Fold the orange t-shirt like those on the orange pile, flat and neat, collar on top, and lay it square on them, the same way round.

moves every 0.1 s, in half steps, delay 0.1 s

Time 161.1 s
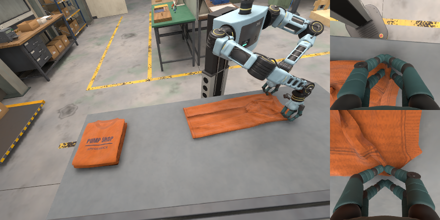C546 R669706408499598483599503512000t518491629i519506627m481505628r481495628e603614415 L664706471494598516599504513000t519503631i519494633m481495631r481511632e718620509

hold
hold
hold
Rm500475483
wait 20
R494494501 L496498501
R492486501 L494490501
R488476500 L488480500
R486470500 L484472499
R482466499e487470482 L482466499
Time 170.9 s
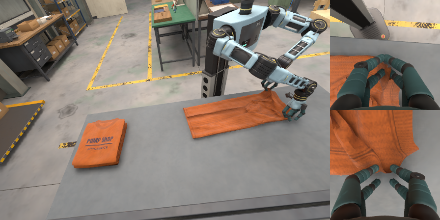C546 R672705408499598483599504512025t518478631i519519631m481520631r481480631e605614417 L659694470494598517599503513000t519503631i519494633m481495631r481511632e719616506

R504498501m500504500
R504498501t500493500i500506500m500505500r500495500
R504498503i500503500
R504498503t500495500i500504500m500505500r500495500
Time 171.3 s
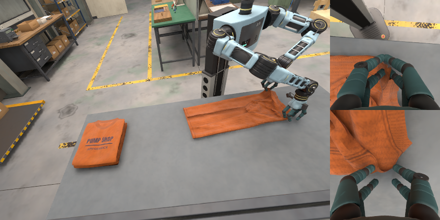C546 R673705408499598482599503512039t518470631i519526631m481525631r481475631e606615418 L659694470494598517599503513000t519503631i519494633m481495631r481511632e719616506

R504500503
R504498501t500498500i500502500
R500490498500500502500t501500500
R496482497t500501500
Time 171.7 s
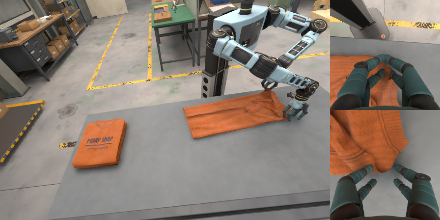C546 R674705408499598482599504512044t519467631i519528631m481528631r481472631e607615419 L659694470494598517599503513000t519503631i519494633m481495631r481511632e719616506

R493472495499500504500t500503500
R491468493t500504500e498476489
R491466493499500504500
R491470494499500504500t500502500
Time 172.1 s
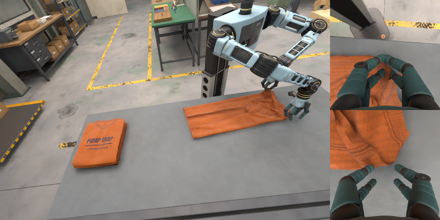C546 R673700407497598482599506513041t519471631i519528631m481528631r481472631e606612417 L659694470494598517599503513000t519503631i519494633m481495631r481511632e719616506

hold
R496488499
hold
hold
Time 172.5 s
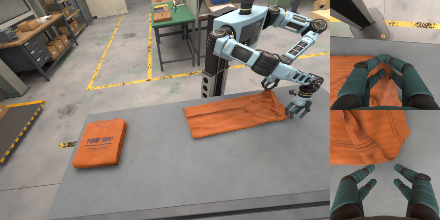C546 R673698407495598482599507513040t519472631i519528631m481528631r481472631e606610416 L659694470494598517599503513000t519503631i519494633m481495631r481511632e719616506

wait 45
R495502503500496500500
R493506507500492500500
R490510511500490498500
R490514513500488498500
